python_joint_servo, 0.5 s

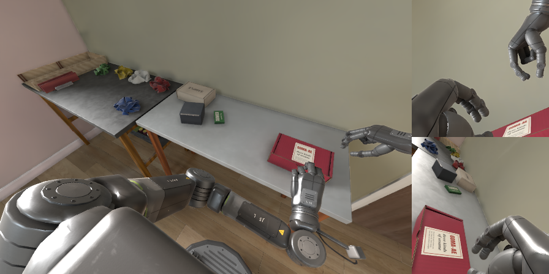R joints 66 42 -52 69 109 -62 -55, 601 -204 964, 14 31 -94, 39 85 34, 20, tips 15 30 124, 23 65 126, 6 64 125, -10 40 66, -21 39 59. L joints 44 -4 -89 92 -56 -101 90, 458 -106 927, 86 7 -51, -49 -16 -86, 20, tips 15 -29 125, 24 -64 125, 7 -64 125, -10 -41 66, -21 -40 59. Torso joints 289. Base. Head 31 45. Camera 83 40 1379, 57 37 -74, 52 -85 -2
right.servo_j([1.154, 0.740, -0.906, 1.204, 1.900, -1.091, -0.955])
right.gripper.move(0.020)
right.move_thumb(0.015, 0.030, 0.124)
right.move_index(0.023, 0.065, 0.126)
right.move_middle(0.006, 0.064, 0.125)
right.move_ring(-0.010, 0.040, 0.066)
right.move_little(-0.021, 0.039, 0.059)
left.servo_j([0.765, -0.063, -1.551, 1.607, -0.979, -1.764, 1.567])
left.gripper.move(0.020)
left.move_thumb(0.015, -0.029, 0.125)
left.move_index(0.024, -0.064, 0.125)
left.move_middle(0.007, -0.064, 0.125)
left.move_ring(-0.010, -0.041, 0.066)
left.move_little(-0.021, -0.040, 0.059)
torso.move(0.289)
base.move(0.000, 0.000, 0.000)
head.move(0.547, 0.790)

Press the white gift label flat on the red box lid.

finish()
